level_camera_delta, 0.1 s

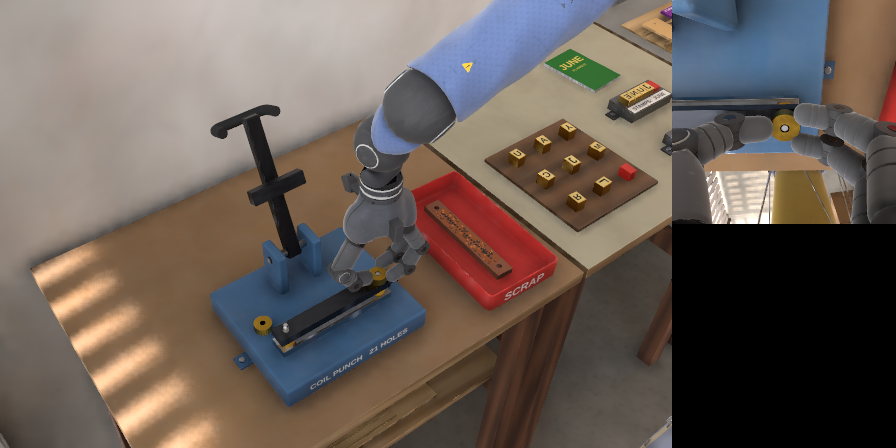R 56 895 779, 0 100 0, 86 0 51, 17, tips 0 -21 158, 15 18 160, -15 18 160. Camera 1779, -1 71 71, 100 1 0

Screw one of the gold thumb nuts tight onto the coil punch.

R500501500500550500485t500520489i500482490m500482490
